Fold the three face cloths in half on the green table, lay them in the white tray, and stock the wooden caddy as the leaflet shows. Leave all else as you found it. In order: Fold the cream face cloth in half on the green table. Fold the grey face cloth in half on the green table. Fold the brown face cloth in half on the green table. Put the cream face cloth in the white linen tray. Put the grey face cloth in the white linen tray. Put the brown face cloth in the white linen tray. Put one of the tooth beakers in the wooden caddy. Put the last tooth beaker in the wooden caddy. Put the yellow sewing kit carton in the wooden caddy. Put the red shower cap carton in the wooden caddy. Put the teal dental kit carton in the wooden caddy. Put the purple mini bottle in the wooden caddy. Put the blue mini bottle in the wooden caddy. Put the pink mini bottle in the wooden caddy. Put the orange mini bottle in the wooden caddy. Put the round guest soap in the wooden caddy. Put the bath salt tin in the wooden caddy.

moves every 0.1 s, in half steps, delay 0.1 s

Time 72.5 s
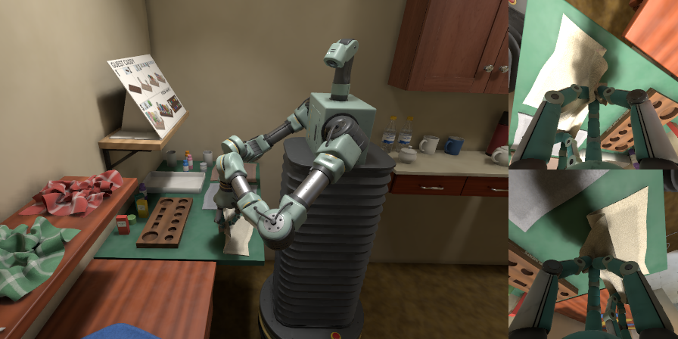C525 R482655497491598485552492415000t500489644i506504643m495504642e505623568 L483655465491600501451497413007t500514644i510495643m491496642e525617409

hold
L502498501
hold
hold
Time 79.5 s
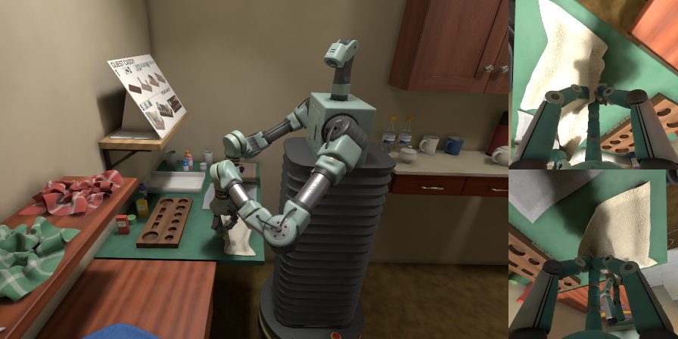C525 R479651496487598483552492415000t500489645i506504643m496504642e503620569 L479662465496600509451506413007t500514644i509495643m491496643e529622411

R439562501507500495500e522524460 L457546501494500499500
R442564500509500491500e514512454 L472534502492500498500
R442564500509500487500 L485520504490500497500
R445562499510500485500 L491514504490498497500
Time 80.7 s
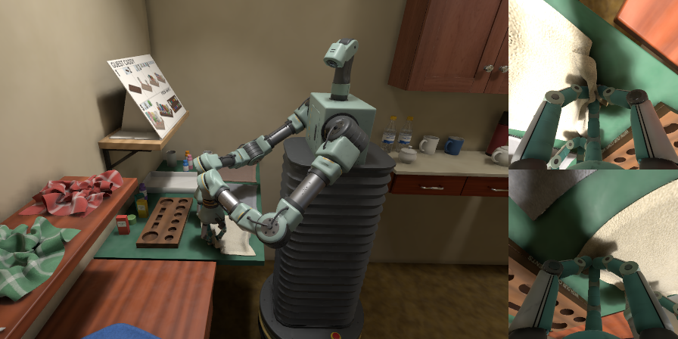C525 R460672496500600493551494414000t500489645i506504643m496504642e506621554 L471672465500600500452500412007t500514644i510495643m491496642e524627422

R499496502 L498496499
R495496502 L496496500
R490494502 L488494501
R486494502 L484494501
R483494503 L479494501
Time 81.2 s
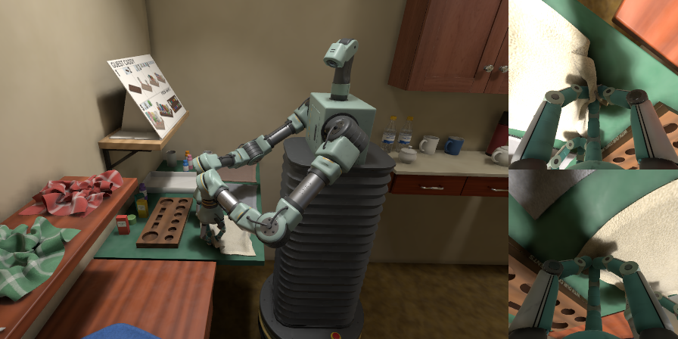C525 R458672496500600493551494414000t500489645i506504643m496504642e505619553 L469672465500600500452500412007t500514644i510495643m491496642e523627422

R481494502 L479494501
R483494503 L481494502500502500500
R483494503500500500500 L482494500
R487494504 L486494502
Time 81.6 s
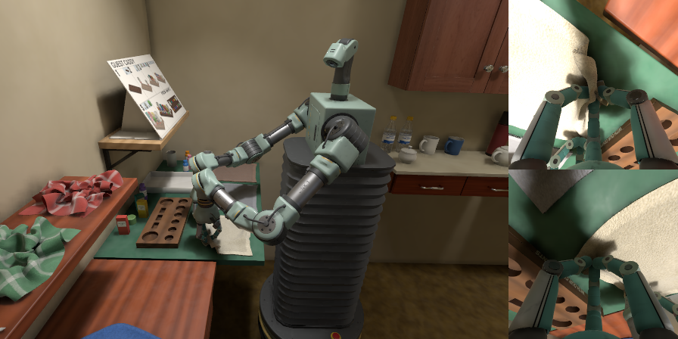C525 R455672496500600493551494414000t500489645i506504643m496504642e504617551 L465672465500600500451500413007t500514644i510495643m491496642e521626424

R489494504 L488494501
R495496502
hold
hold
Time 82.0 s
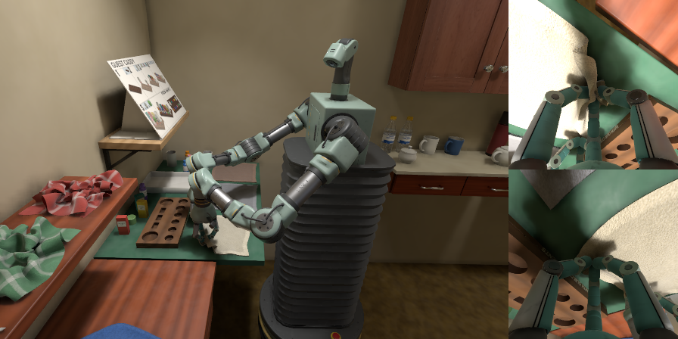C525 R453671496500600493551494414000t500489645i506504643m496504642e503615550 L463672465500600500451500413007t500514644i509495643m491496642e520626425

L502496501
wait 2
L502498501
R503500504 L502500501
hold
R503502504 L504502502
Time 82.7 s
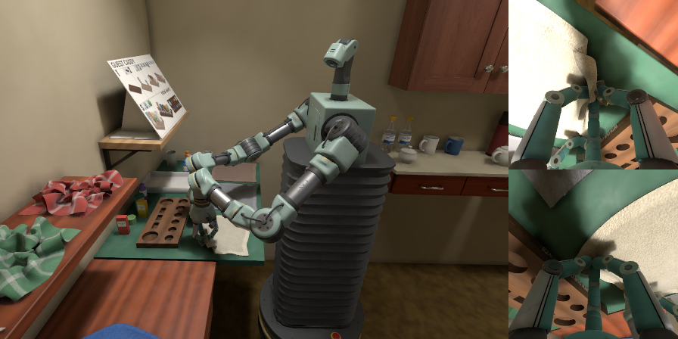C525 R453672496500600493551494414000t500489645i506504643m496504642e503615550 L463672464500600500451500413007t500514644i509495643m491496642e520626425

R504500502
R504500502 L504502502
R504500502
Ri480488484m518488486 L502500501t500482490
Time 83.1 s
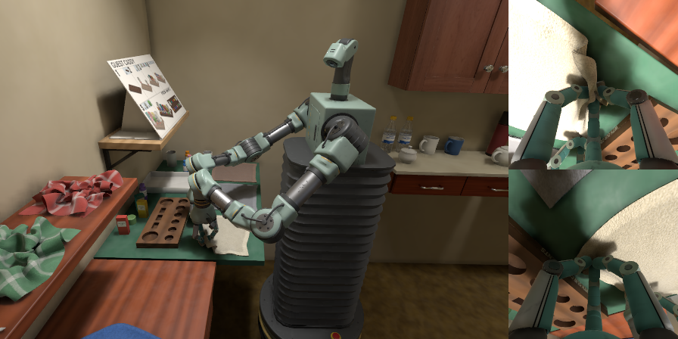C525 R453672496500600493551494414000t500489645i506504643m496504642e503615550 L463672464500600500451500413007t500514644i509495643m491496642e521626425

R503494504t500513493i486492490m512491492 L500500500t500487494i485508490m515508491
R502490505t500501499i499499499m499499500 L496500498t500498500i498501499m502500500
R501490507t500493501i509505503m489504504 L495500497t500505502i507495503m492494504
R501492507t500492502i511506504m487506505 L495500497t500508502i510494503m489493504
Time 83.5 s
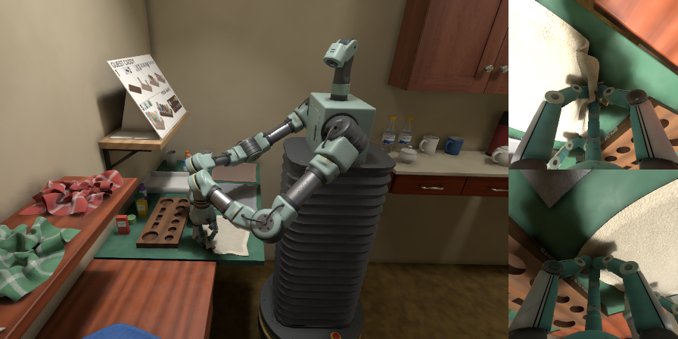C525 R453672496500600493551494414002t500488645i507504643m495505642e503615550 L463673464500600500451500413010t500516645i511494644m490495644e521627426

R501494507t500491502i511507504m486507505 L494498499t500509501i511494503m487492503
R500494504i507504502m492504502 L494498499t500506501i509495502m493496501
R500496504 L495498497t500504500i510495501m494496500
R500496504t500497500i503502500m498501500 L495500497t500503500i510495501m494497501
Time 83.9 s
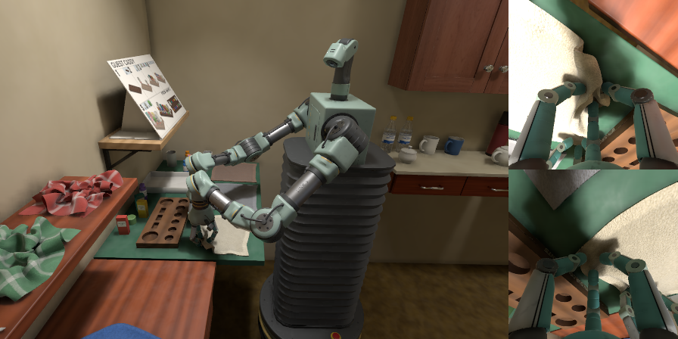C525 R452672497500600493551494414026t500479647i518510647m482511647e503615550 L461673464500600500451500413030t500524647i519488647m480488646e520626426

L495500497t500503499i510496500m493496500
R500496504t500497500i503502500m498502500 L495500497t500504500i509496500m493496500
R499496506 L496500496t500504500i508497500m492496500
Rt500497500i503502500m497502500 L496498496t500505500i509497500m491496500
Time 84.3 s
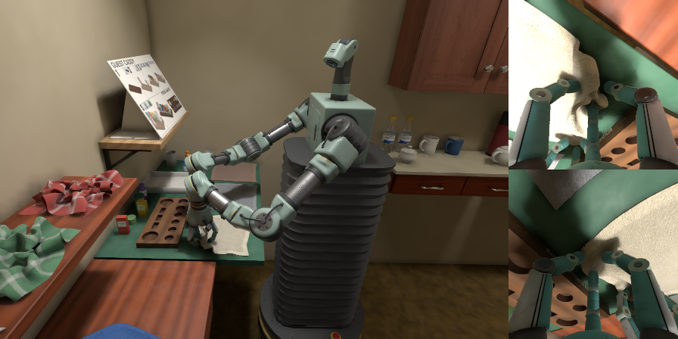C525 R452672497500600493551494414032t500476647i521512647m479512647e503615550 L460674463500600500451500413044t500528646i528483646m475484646e520626427

R502496505 L495498497i507498501m492497501
R502498505t500497500i503501500m497501500 L493498496t500505500i508498501m491497501
R502498505 L493498496
R499498506t500497500i503501500m497501500 L494498495t500505500i506498500m492497500
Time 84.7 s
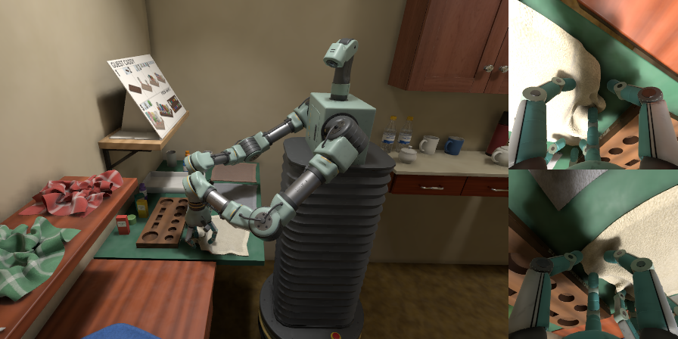C525 R451672498500600493551494414039t500473647i524514647m477514647e503615551 L459674462500600500451500413057t500534646i534480646m468481646e519626427

L494500495t500503500m493498500
R499496506t500497500i502502500m497502500 L494498495t500504500i506499500m492498500
R500496504 L494498495i505501501m494499501
R499496506t500497500i502502500m497502500 L494498495t500505500i505501501m493498501
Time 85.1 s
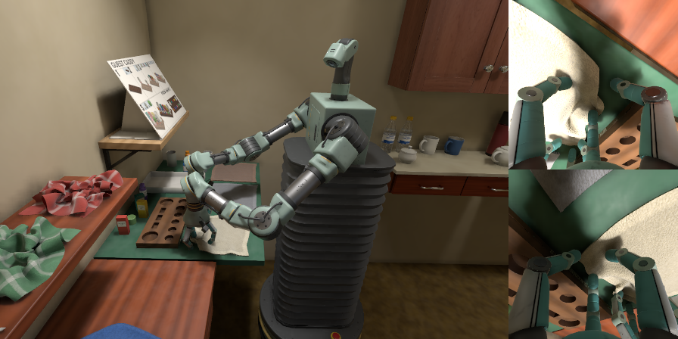C525 R451672498500600493551494414045t500470647i526515647m474515647e503614551 L457674461500600500451501413068t500538647i538477646m463478646e518625428

L493498496
R500496504t500497500i503502500m498501500 L494498495t500505500i505501500m493498501
R500498504 L494498495i504502500
R499498506t500497500i503501500m498501500 L494498495t500504500i505502500m492498500
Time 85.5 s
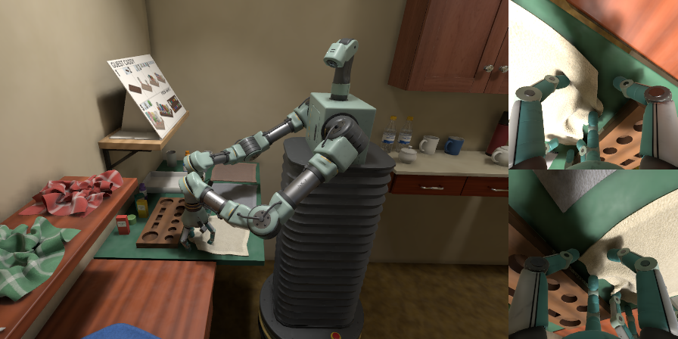C525 R450672499500600493551494414051t500467647i529517647m471517647e502614551 L456674460500600501451501413076t500543646i542475647m460476647e518625428

L493498496t500503500
R500496504 L495498497i502502500
R502496505 L496498498m495500500
Li499502500m496501500
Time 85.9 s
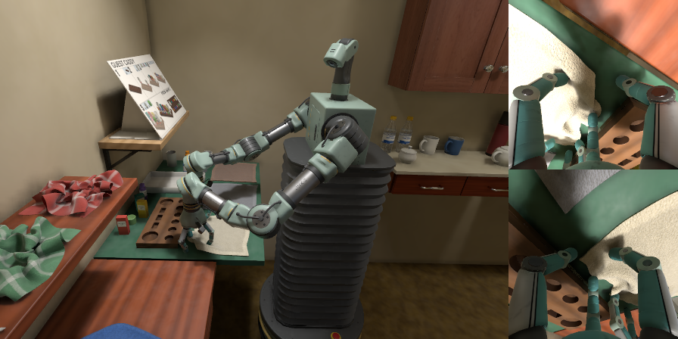C525 R450672499500600493551494414055t500464647i531517647m470517647e502614551 L455674460500600500451501413082t500546646i545476647m457474647e517625428

Lm498502500
Li498502500
Li497502499m499503500
R504496502t500497500i503502500m497502500 Lt500496500i496502500m502503500
R504488502t500493500i506504500m493504500 L502488501i495502500m504503500
R505476503503500499500i506504499 L504474500t500497500i495502500
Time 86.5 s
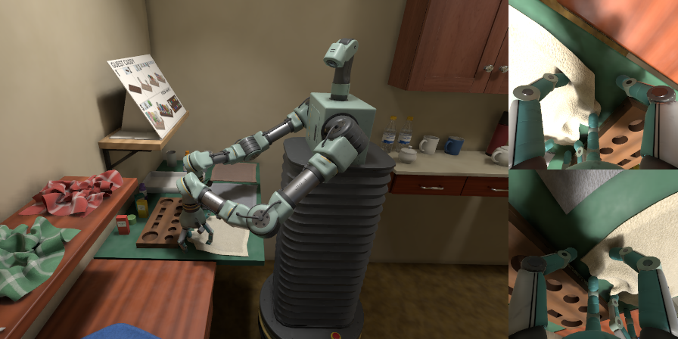C525 R450672500500600493551494414056t500464647i531518647m469518647e502614551 L454674459500600500451500413081t500546647i543477646m456475646e517625428

R510462503503498499500 L507458499498502499500i495502500m504502500
R519454503504494500500 L513448500498506499500t500499500i499500500m501500500
R534456504504484500500 L524448496497514501500t500495500i495502500m505503500
R547462504504474500500 L538456497500524500500t500499500i499500500m503502500
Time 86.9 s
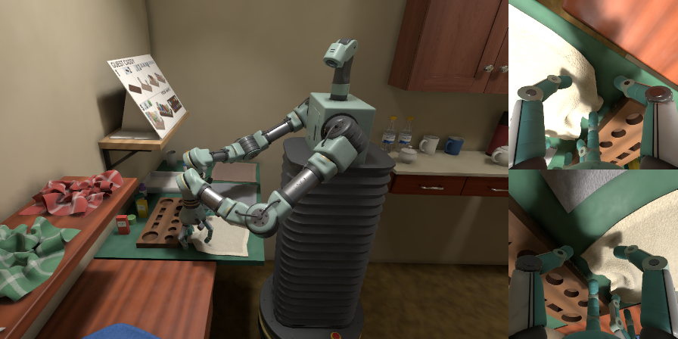C525 R450667499500600494552495415069t500457647i537521646m463521647e502613552 L455669459500600500450500413073t500543647i538478646m460477646e516622426

R559468503504466500500 L547464495500532500500t500501500
R563470503504464502500 L549468496500538500500
R566472502504462502500 L552470495500538500500
R567474505503462499500 L552472495500538500500e517494471
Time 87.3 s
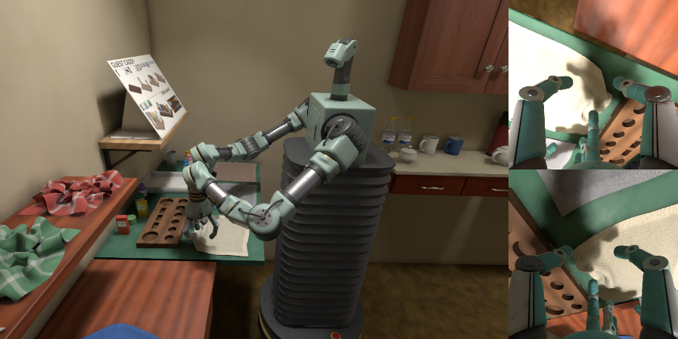C525 R459661500500600497566497425070t500457647i537522646m463521647e502616556 L462662458500600499437499423069t500542647i537479646m463479646e518619419

R566472502503462499500 L552470495501538498500e517492471
R563472503503464499500 L549472496501538498500
R555476501504468502500e487482521 L543476495498532499500
R544482502503474499500e487480518 L535482497498526499500
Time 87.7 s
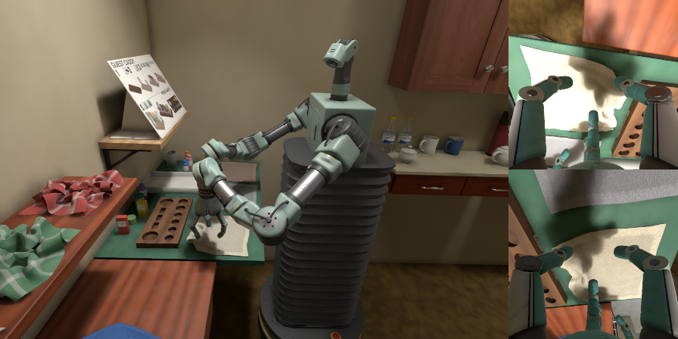C525 R470657500500600499581499441070t500457647i537522646m463521647e502617560 L470658457500600500421500439070t500543647i537479646m463479646e522617413

R528488503e488482510 L522488500e503488486
hold
hold
R501496503500500500500
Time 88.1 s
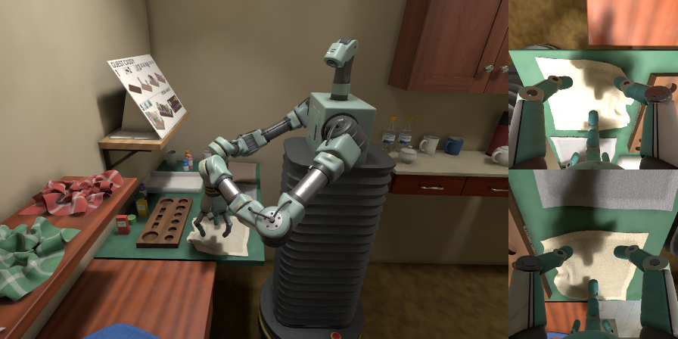C525 R475655500501600500587500451070t500457647i537522646m463521647e500614563 L475656456500600499414499448070t500543647i537479646m463479646e523615410

L502496501
L502496501
hold
R502502501 L501500503502500501500
R502508501497500501500 L501508503504500500500
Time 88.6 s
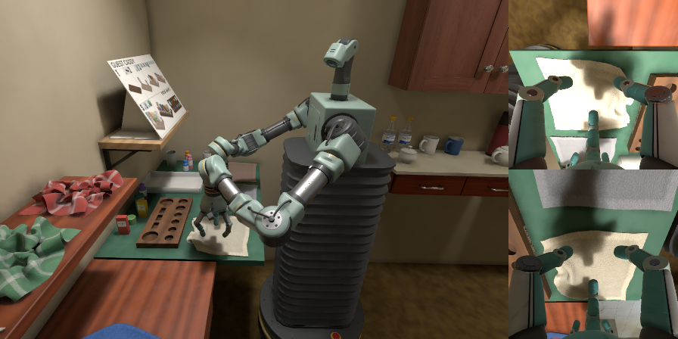C525 R475655500501600500587500451070t500457647i537522646m463521647e500614563 L474656456500600499414500448070t500543647i537479646m463479646e523615410

R503520499495498502500 L501518503506500501500
R503530499491498500500 L503530504507498499500
R503540499491496500500 L503538504509498500500
R503542499489496499500 L503540504511496501500
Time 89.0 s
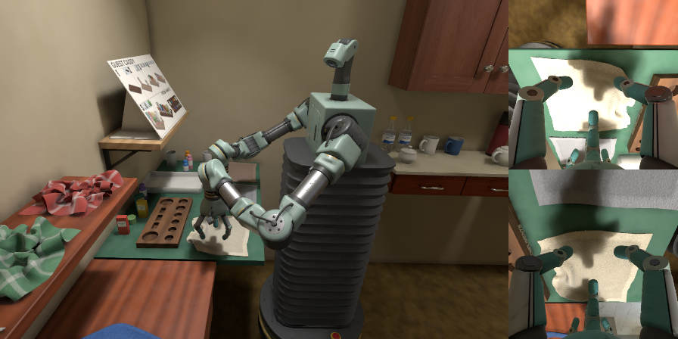C525 R475660499501600496588498452070t500457647i537522646m463521647e503619563 L474660457500600503415502448070t500543647i537479646m463479646e526620411

R503544499490496502500 L501542503511498501500
R503542499488498501500 L501540503510498503500
R503538499490498502500 L501538503508498502500e525542522
R503532499493498501500 L501530503508498502500
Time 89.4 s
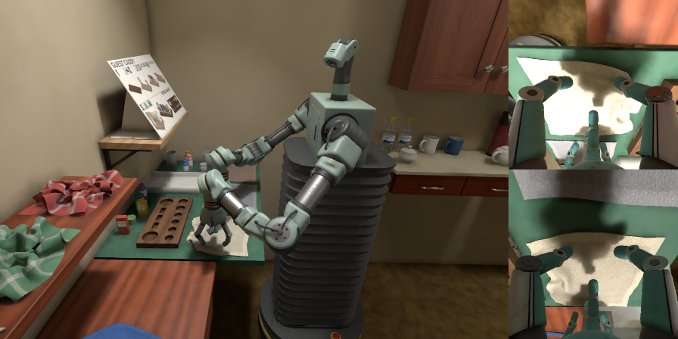C525 R475668499501600490589495454070t500457647i537522646m463521647e508626564 L474668457500600510416505447070t500543647i537479646m463479646e531626413

R503520499495498502500e519522494 L503520504
R502510501
hold
hold
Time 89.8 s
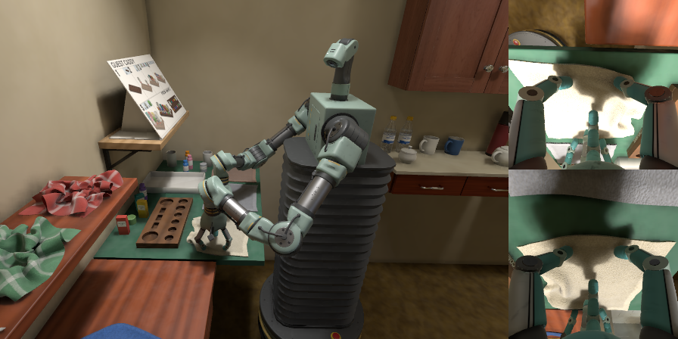C525 R475671498500599488589495455070t500457647i537522646m463521647e511629564 L474671457499599512416506446070t500543647i537479646m463479646e533629415

hold
L501498503
R502500501 L501500503
R502502501 L501504503
R502506501 L504504502
R502506501 L504504502
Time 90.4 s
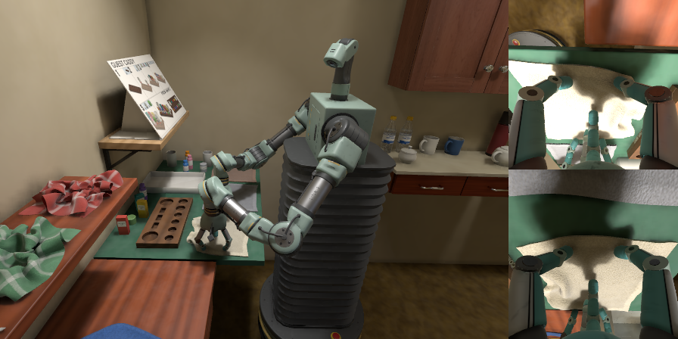C525 R475672498500599488589495455070t500457647i537522646m463521647e511630563 L474672457499599512416506446070t500543647i537479646m463479646e533630415

R502506501 L503504504
R504504502 L501504503
R504504502 L501506503
R504506502 L501506503
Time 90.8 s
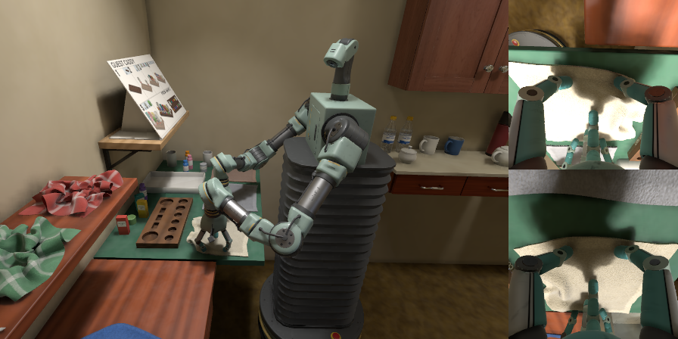C525 R475673498500599488589495455070t500457647i537522646m463521647e512630563 L474673457499599512416506446070t500543647i538478646m463479646e533631415

L503506504
R502504501i500500501 L503504504
hold
L501502503
